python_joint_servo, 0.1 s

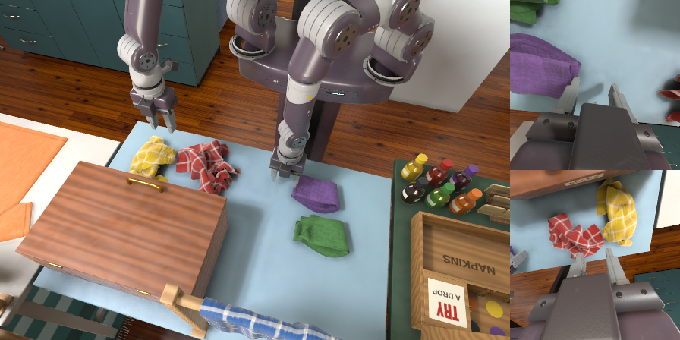R joints 31 19 18 117 0 27 -30, 343 -358 1024, 0 0 -100, -1 -100 0, 39. L joints -40 45 33 101 -15 1 53, 306 -15 837, 1 0 -100, -4 -100 0, 56. Torso joints 795. Base. Camera 816 18 1657, -53 -13 -84, -26 96 1
right.servo_j([0.535, 0.336, 0.308, 2.034, -0.005, 0.463, -0.518])
right.gripper.move(0.039)
left.servo_j([-0.694, 0.779, 0.584, 1.756, -0.268, 0.012, 0.924])
left.gripper.move(0.056)
torso.move(0.795)
base.move(0.000, 0.000, 0.000)

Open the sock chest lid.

right.servo_j([0.526, 0.319, 0.320, 2.055, 0.002, 0.412, -0.550])
right.gripper.move(0.075)
left.servo_j([-0.693, 0.770, 0.584, 1.765, -0.268, 0.011, 0.923])
